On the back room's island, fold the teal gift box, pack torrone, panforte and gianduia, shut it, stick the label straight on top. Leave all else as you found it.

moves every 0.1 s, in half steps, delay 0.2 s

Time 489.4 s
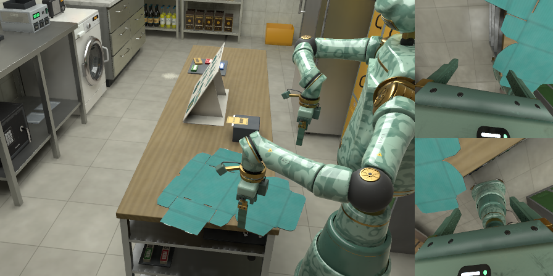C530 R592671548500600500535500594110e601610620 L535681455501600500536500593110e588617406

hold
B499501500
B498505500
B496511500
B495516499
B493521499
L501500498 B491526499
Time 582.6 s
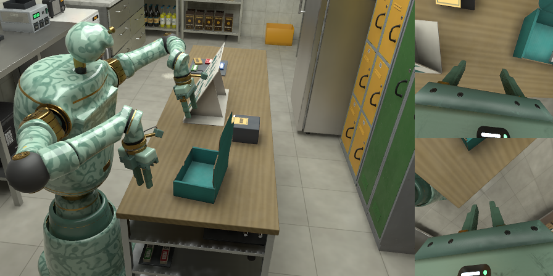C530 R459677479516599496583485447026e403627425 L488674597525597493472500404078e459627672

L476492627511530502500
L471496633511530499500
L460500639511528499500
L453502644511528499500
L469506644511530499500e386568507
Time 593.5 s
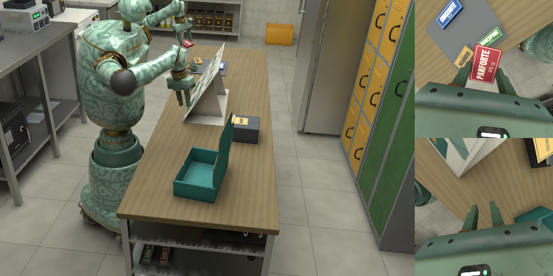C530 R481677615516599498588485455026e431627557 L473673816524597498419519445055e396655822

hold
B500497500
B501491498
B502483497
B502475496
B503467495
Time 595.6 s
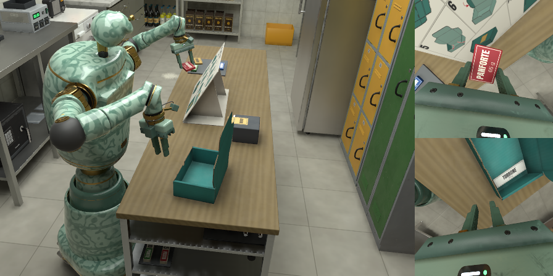C530 R467677517516599496583485446026e410627465 L478673718523597495413518453055e403655733

B504450491
L499500502498500499500 B504456492
L499500502 B503462494
B502469495
B502476496
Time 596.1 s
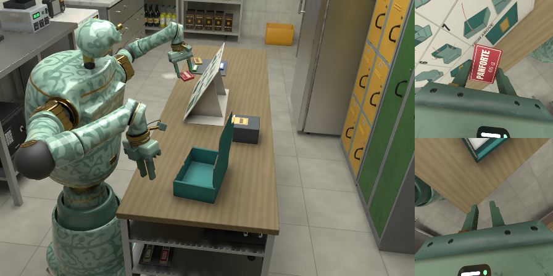C530 R459677487516599496581485444026e401627436 L478673686523597494412519456055e403655704

B502484497
B501493499
hold
hold
hold
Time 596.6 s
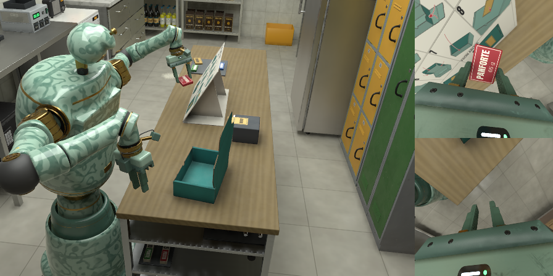C530 R457677474516599496581485443026e398627425 L478673674523597494411519457055e403655692

hold
hold
hold
L495494472
L491486437
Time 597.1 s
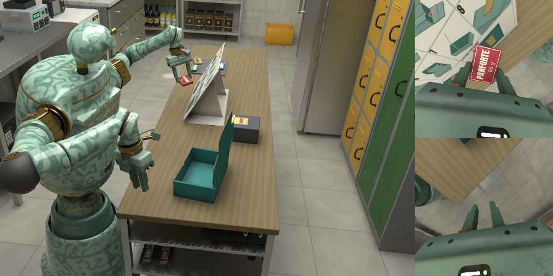C530 R457677475516599495581485443026e398627425 L478673674523597494411519457055e403655693

L485480403e520476504
L487476380e543468505
L504478366e581456504
L523482359e619452496
L537488355
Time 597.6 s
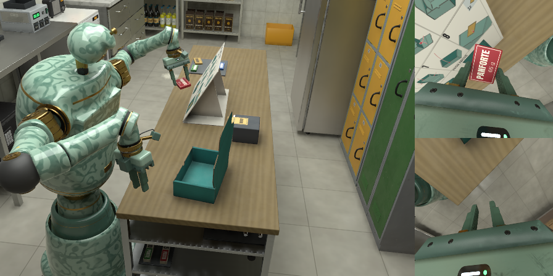C530 R456677475516599495581485443026e398627425 L475670657524597494412519457055e407650694

L541494356497498500500
L533500363494488500500
L523504369492478501500
L507510375490468502500
L500514377489460504500
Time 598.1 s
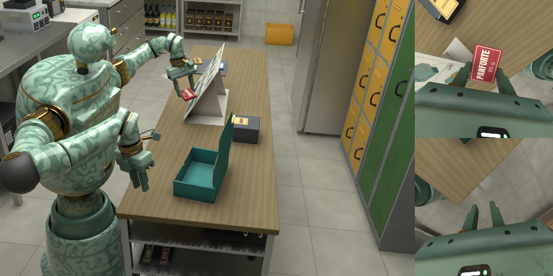C530 R457677475516599495581485443026e398627425 L483668621523597494413518454055e443638687

L502518378487458502500
L510520374489456501500e592466392
L519522374489456501500
L527520370487458502500
L531522369486458501500
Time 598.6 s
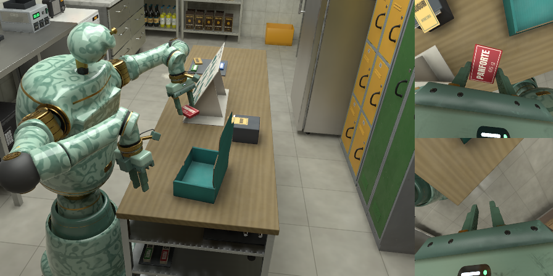C530 R457677475516599495581485443026e398627425 L485672589523597495434512426055e471630663

L531522371487458502500
L531522369489460501500
L531522369489464501500
L531528371493478499500e518526378
L529536380e509538382
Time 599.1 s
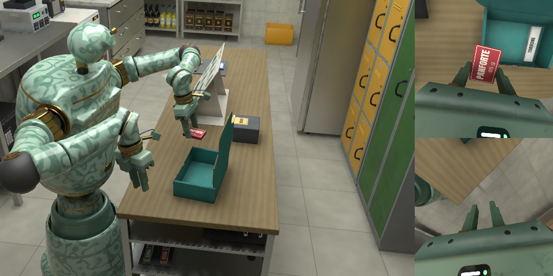C530 R457677475516599495581485443026e398627425 L492679555523597495466503406055e485626630

L523538409e502536412
L514534441e498528443
L506522471
hold
hold
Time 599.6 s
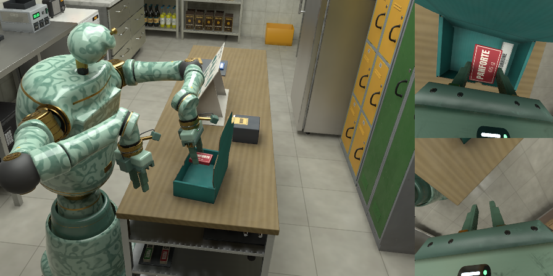C530 R457677475516599495581485443026e398627425 L498688529523597495475501403055e487633605

hold
L501512498
L504530498
L506548500
L506556500498500499500
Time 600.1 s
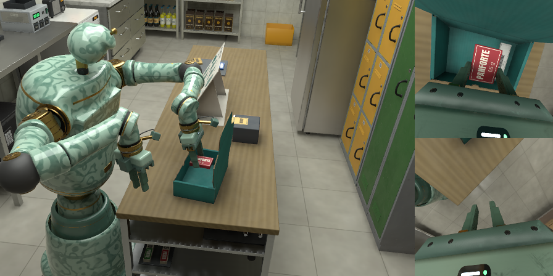C530 R457677475516599495581485443026e398627425 L499690528524597494475500403055e487635604

L506564500
L504562498
L503548500
L500532500500500500505
L500516500
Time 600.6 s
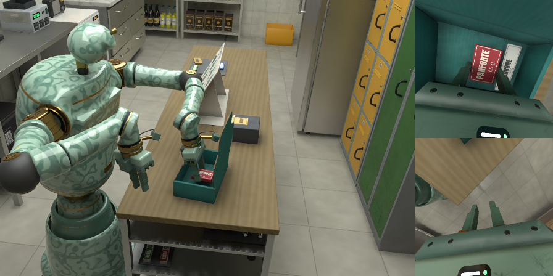C530 R457677475516599495581485443026e398627425 L500705527524597494475500403055e488645603

hold
hold
hold
L497472500
L495436503
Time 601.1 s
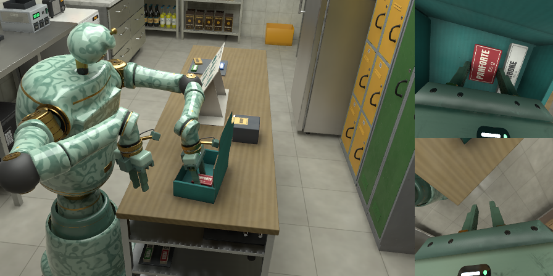C530 R457677475516599495581485443026e398627425 L500709527524597494475500403060e488648603

L492398512
L494382529
L507402566
L518436602
L527466628e495492625
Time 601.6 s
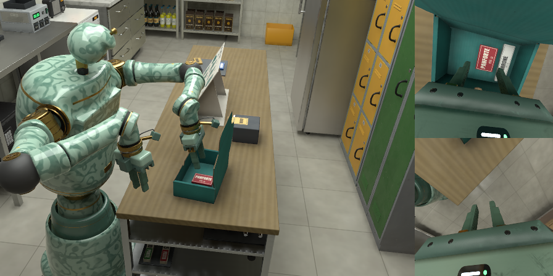C530 R457677475516599496581485443026e398627425 L500689531524597493475500403060e488635606

L525480637500500500512e486508633
L512484639
L492478635502500501500
L463474629
L441470624
